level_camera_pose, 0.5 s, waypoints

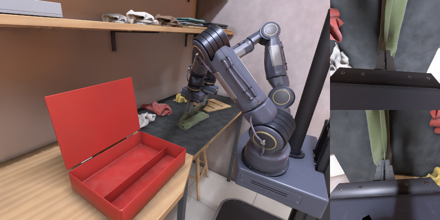R 237 372 1042, -13 99 11, -75 -17 64, 2. L 136 379 927, -13 99 11, 75 17 -63, 2. Base. Camera 471, 1 38 93, 100 -2 0
R559593510487599511425483564002 L534595482487599511575517437002 B500500500

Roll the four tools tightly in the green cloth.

R566599505469592526430460559000 L540600477469592526570540441004 B500499500
